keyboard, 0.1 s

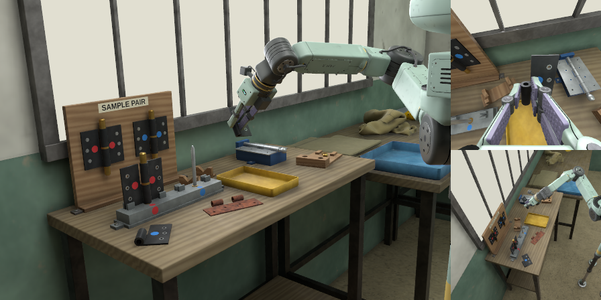R 23 222 1229, -45 72 52, 80 7 59, 18. Base. Camera 390, -1 24 97, 100 4 0

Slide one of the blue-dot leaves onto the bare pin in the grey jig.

> a12 r4 s18 i3 q1 j2 x18
